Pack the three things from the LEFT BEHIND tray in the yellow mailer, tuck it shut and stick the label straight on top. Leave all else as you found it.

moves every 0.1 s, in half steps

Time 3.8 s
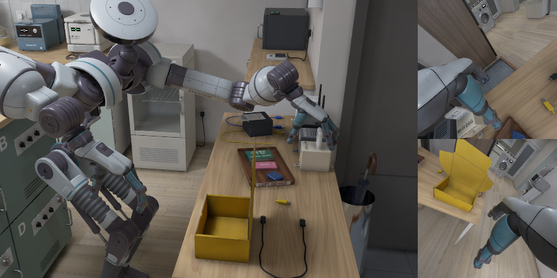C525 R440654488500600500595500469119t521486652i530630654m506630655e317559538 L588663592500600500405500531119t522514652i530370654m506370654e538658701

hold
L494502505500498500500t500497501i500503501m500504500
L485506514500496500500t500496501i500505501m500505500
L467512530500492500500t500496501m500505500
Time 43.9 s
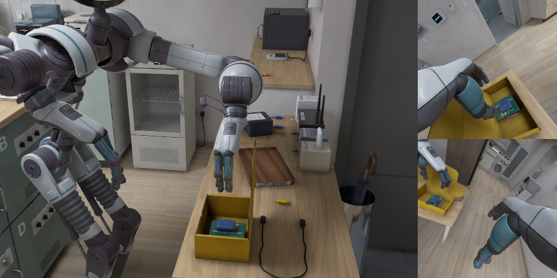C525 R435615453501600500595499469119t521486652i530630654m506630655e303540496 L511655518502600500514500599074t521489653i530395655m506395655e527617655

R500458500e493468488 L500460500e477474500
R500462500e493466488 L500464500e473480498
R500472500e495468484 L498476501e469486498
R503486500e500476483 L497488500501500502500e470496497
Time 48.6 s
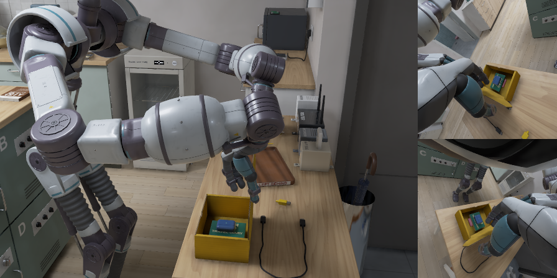C525 R522647486521598497455512588064t521516653i530600655m506601655e419604469 L531647545520598497569488571064t521484653i530400655m506400654e522609670

R510518500t500501500i500498500m500498500 L506520498t500498500i500502500m500502500
R513536500t500505500i500495500m500495500 L509536498t500495500i500505500m500505500
R513546500t500508500i500492500m500492500 L509546498500498500500t500491500i500508500m500508500
R507554500t500511500i500490500m500490500 L504554499t500489500i500510500m500510500
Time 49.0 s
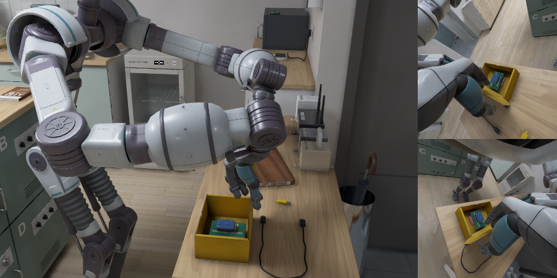C525 R524652486521598497455512588058t522518653i530597655m506597655e421607471 L532653545520598497569488571057t522481653i530403655m506403654e521612670

R502550499500502500500t500511500i500489500m500489500 L502552499500496500500t500490500i500511500m500511500
R498536497502510499500t500510500i500489500m500489500 L498536501498490501500t500491500i500511500m500511500
R494520499503516498500t500508500i500495500m500501500e480504493 L495520504496482501500t500503500i500505500m500505500
R490506500504526499500t500499500i501500500m500499500 L491506504493474500500t500502500i500501500m500499500
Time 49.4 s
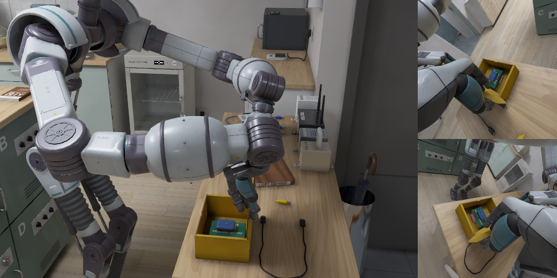C525 R524662486521598497460511591033t521531654i530582655m506586655e419610471 L532662545520598497564489576034t521471653i530417655m506416655e520617672

R487502502507532500500t501502499i500499499m500498499 L487502502493468500500t501497499i500501499m500500499
R486502505509538498500t502506498i500496499m500495499 L486502501493462500500t502490499i500504499m500502499e498510534
R486502505508540497500t502510498i500494499 L485500496491460502500t502488498i500506498m500504499
R487502510510540497500i500496499 L485500494491460502500
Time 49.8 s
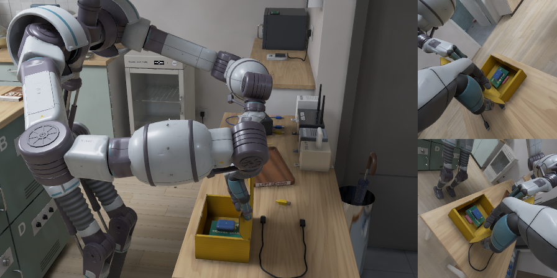C525 R521662487520598496485507599030t520533652i530579654m506586655e409611468 L529662545520598497542494591030t520469653i530421653m506415654e519619678

R488500511510540497500t502509498i500496499m500494498 L485500494491462502500t502490498i500504499m500506499
R490500513510540497500t502509498i500496499m500494498 L486500491490462500500
R491500514510538497500e446496485 L487500490490460500500i500502500
R490498517509536498500t501505499i500499500m499497500 L488500487490462500500t501493499i500502500m500503499
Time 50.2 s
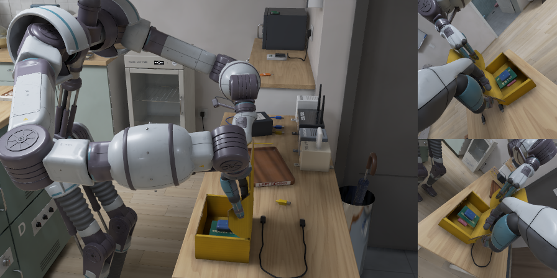C525 R519662489520598497514500599020t521537652i530575652m507580653e399611465 L527662543520598497515500599021t521464652i530425652m506421653e517624681

R492498516509534498500t501505499 L488500487491466502500t501493499i500502500
R494500515510522497500t501506499i500499500 L489500488493478500500i500502500m500502500
R493500510510510497500i500498500m500499500 L491500492493492500500
R494500509508500497500t502503500i500499501 L492500493492500499500t501498500i500500501
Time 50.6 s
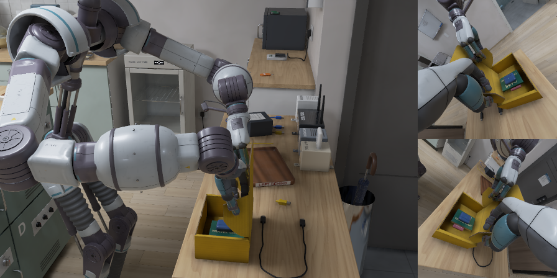C525 R518662492521598500530494595016t520539651i530574653m506578653e392611464 L524662541520598495498506600015t521461652i530427653m506423653e515628681

R496500508508496497500t502503500 L495500496490504500500t501498500
R496500508509494498500t502506499i500498500m500499500 L494502495491506502500t501494499i500502500m500502500
R496500505507494500500 L495502496493506500500i500503499
R497502502504496499500t501508498i500496499m500497500 Lt501492498i500504499m500503500
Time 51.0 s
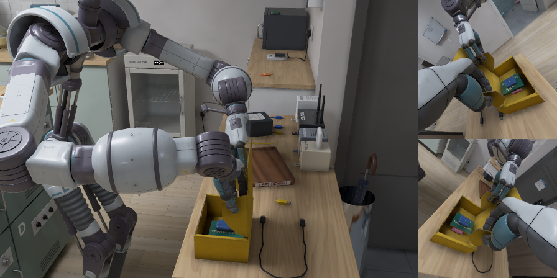C525 R517662493522597505527489596014t521540652i530572653m506577653e391612464 L523662540519597488502512599013t521460652i530428653m506425653e514630684

L499500498t501493499
Rt501507499m500497500 Lt501494499i500502500m500502500
R500500500t501506499i500499500 L500500500t501494499i500502500m500502500
Rt501506499i500498500m500498500 Lt501494499i500502500m500502500
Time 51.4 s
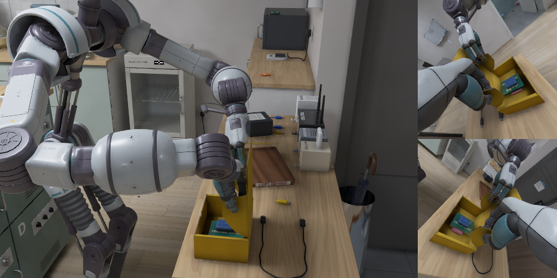C525 R517662493522597506527488596008t521544651i530569652m506574653e391612464 L523662540519597487502513599007t522456652i530431653m506427653e514631684

Rt501506499m500498500 Li500503500m500502500
Ri500498500m500498500 Lt501494499m500503500
Rt501506499i500498500m500498500 Li500503500
Rt501506499i500498500m500498500 Lt501494498m500503499
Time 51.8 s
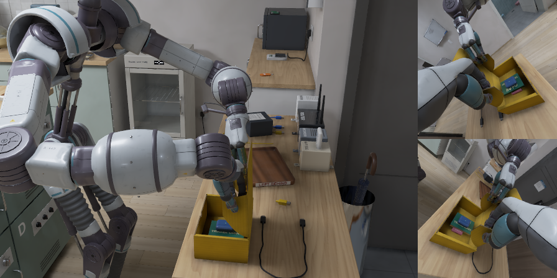C525 R517662493522597506527488596002t522546652i530567653m506571653e391612464 L523662540519597487502513599001t522454652i530434653m506431653e514631684

Rt501506498i500497499m500498500 Lt500493498i500503499
R500500503t501507498m500498500 L499500498m500502500
R499500506503498500500i500497499 L496500495498502501500
R498500507504494499500 L495500494496504501500t501493498
R496500508507494500500m500499500 L494500495493506500500i499504499
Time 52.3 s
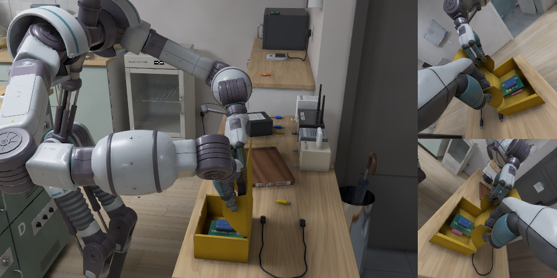C525 R516662494522597508526487596001t522546652i530566653m506568653e391613464 L523662539519597486503513599000t522454652i530434653m506432653e514631684

R494500509509494498500t501508498i499496499 L494500495490506500500m500501499
R494500509509492498500 L494500495491506502500
R496500508507494500500m500499500 L494500495493504500500t501492498
R498500507504496499500 L495500494496504501500
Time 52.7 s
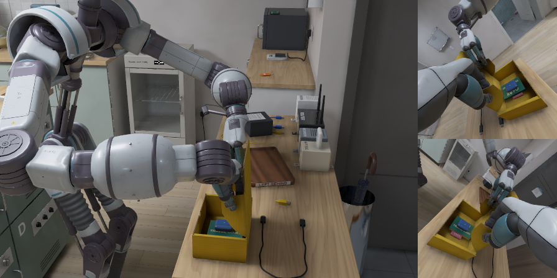C525 R515662495523596515522480596002t522545652i529567653m506568653e391614465 L521662538518596480507519598000t522454652i529434654m506434652e513633686

R500500507 L495500494
R500500507 L498500494
R500500507 L498500494
R500500507502498499500 L498500494499500498500
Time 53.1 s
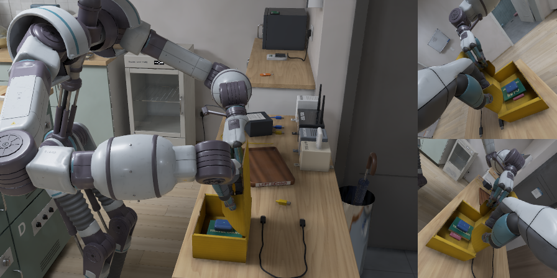C525 R515662496523596515521480596002t522545652i529567654m506567653e391614465 L521662537517596479507520598001t522455652i529433654m506434652e512633685

R498502507500498497500 L495502496498500497500t500491497
R493504508498498491500t500510497 L490504497497500492500
R484510509497498480500 L479510498498500484500
R474514509497498470500 L472518499498502477500
